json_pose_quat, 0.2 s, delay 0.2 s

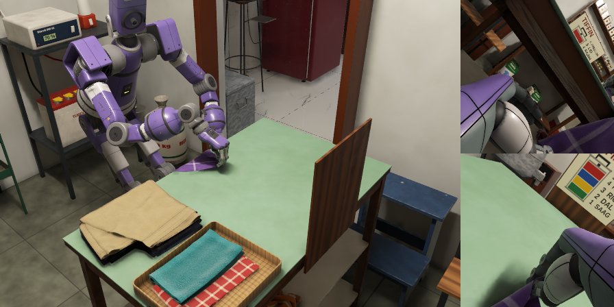R 663 -51 836, 13 2 -99, 98 17 13, 0, tips 14 44 122, 21 50 125, 4 44 123, -13 47 121. L 511 90 688, 30 -95 0, -95 -30 -1, 40, tips 15 -19 124, 21 -75 125, 4 -74 125, -12 -75 122. Base. Camera 1617 -1070 1766, -56 63 -54, 75 66 -2
{"right": {"position": [0.663, -0.051, 0.836], "rotation": [0.043, 0.642, 0.764, 0.052], "gripper": 0.000, "thumb": [0.014, 0.044, 0.122], "index": [0.021, 0.050, 0.125], "middle": [0.004, 0.044, 0.123], "ring": [-0.013, 0.047, 0.121]}, "left": {"position": [0.511, 0.090, 0.688], "rotation": [0.414, 0.569, -0.422, 0.572], "gripper": 0.040, "thumb": [0.015, -0.019, 0.124], "index": [0.021, -0.075, 0.125], "middle": [0.004, -0.074, 0.125], "ring": [-0.012, -0.075, 0.122]}, "base": [0.000, 0.000, 0.000]}

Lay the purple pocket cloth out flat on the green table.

{"right": {"thumb": [0.019, 0.070, 0.108], "index": [0.018, 0.026, 0.113], "middle": [0.005, 0.038, 0.119]}, "left": {"position": [0.516, 0.053, 0.688], "rotation": [0.412, 0.571, -0.420, 0.572]}}
